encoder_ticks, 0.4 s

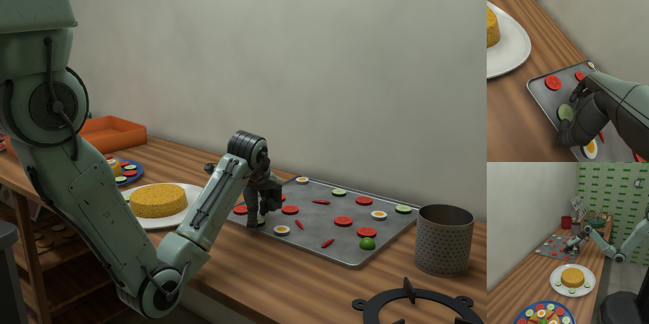R joints 14 17 115 13 -97 -17, 616 -67 8, -1 0 -100, 99 16 -1, 28, tips 22 23 129, 22 89 131, 8 53 89, -13 48 79. Torso joints 523. Base. Camera -354 -586 547, 82 47 -33, 49 -87 -4
2208,2236,3361,2201,942,1853,28,22,23,129,22,89,131,8,53,89,-13,48,79,523,0,0,2048

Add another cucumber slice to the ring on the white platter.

2197,2254,3325,2195,962,1856,28,22,23,129,22,89,130,8,53,89,-13,48,79,523,0,0,2048
